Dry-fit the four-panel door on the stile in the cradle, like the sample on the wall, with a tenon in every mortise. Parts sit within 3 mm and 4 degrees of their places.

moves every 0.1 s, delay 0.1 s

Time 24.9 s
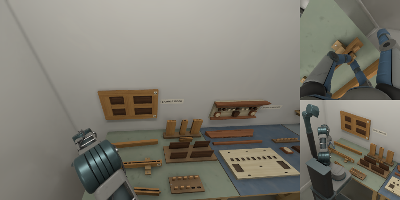C531 R418669339499600507495493600000t500492656i597500656m500511657r402500656e464573287

hold
hold
hold
R501502500
R501504499
R501507499
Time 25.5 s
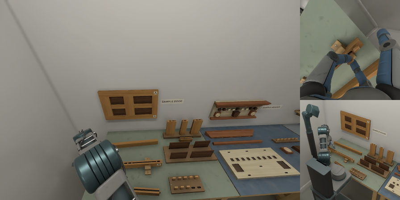C531 R418670339499600507495492600000t500492656i597500656m500511657r402500656e464573287

R500508500501500500500t500533472
R500508500
R501508499501500499500
R501512499
R501516498
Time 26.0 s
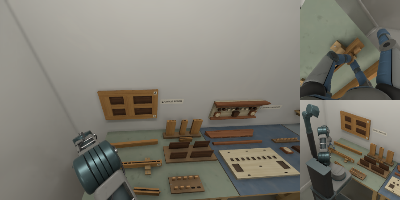C531 R418672339499600510495490599000t500492655i597500656m500511657r402500656e463574288

R502520498t500535470m500451447
R502521498
R502525498
R502524498t500531474
R501516498
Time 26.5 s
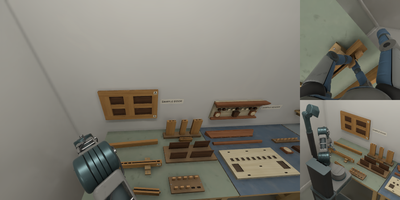C531 R418677339499599511496489599000t500495653i597500656m500513657r402500656e461575288

hold
hold
R501508499t500517489m500468478
R500501500t500499500m500499500
R500500500t500498500m500502500
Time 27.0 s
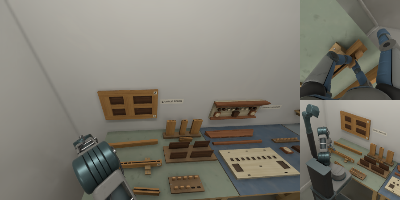C531 R419676338500600510495490599002t500494654i597500656m500514658r402500656e462575288

Rt500497500m500503500
hold
R500499501m500500499
R500496501498500500500m500500499
R500492501496500500500
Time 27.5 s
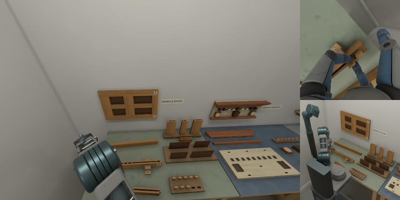C531 R419676339500600508495492600007t500491654i597500656m500517657r402500656e462575289

R500491503494500500500
R499492505493500500500
hold
Rt500501499
R500499501t500503498
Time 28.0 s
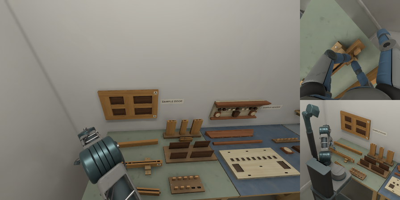C531 R418673339500600500495500600009t500489654i597500656m500517657r402500656e463575293

hold
Rt500494503i527500482m500496501r474500482
Rt500494503
Rm500496500
Rm500495500
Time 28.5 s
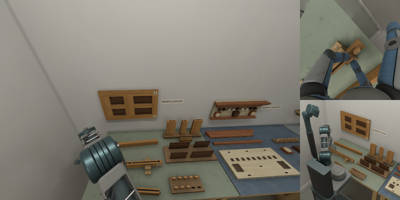C531 R418673340500600500495500600011t500484657i621500641m500514658r379500641e463575293

Rm500494500
hold
Rm500498499
Rt500510495i498500502m500484490r502500502
Rt500523486i496500504m500466473r507500506
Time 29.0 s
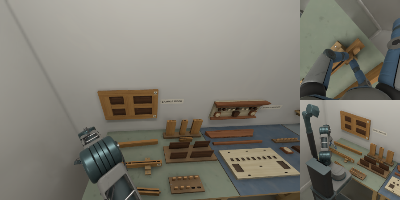C531 R418673340500600500495500600005t500485656i624500638m500509657r376500638e463575293

Rt500533475i494500505m500454452
Rt500533473i493500505m500452447r507500506
Ri493500505r507500505
Ri493500505r507500505
Ri493500505r507500505
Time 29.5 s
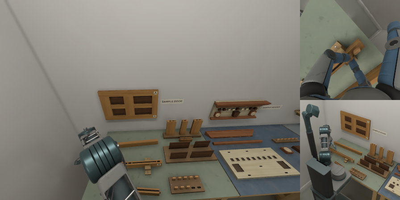C531 R418673340500600500495500600000t500488654i614500645m500507656r387500647e463575293

Ri493500505r507500505
Ri493500505r507500505
Rt500532475i493500504
Ri493500504r502500501
R500499499i492500504r498500498
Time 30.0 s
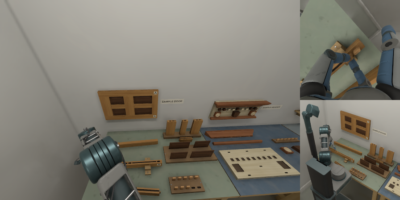C531 R418673340500600500495500600000t500488655i604500652m500507656r395500653e463575293

R501504498
R501509498i495500503r501500501
R502513498r506500503
R502518498
R502522497t500532474r501500500
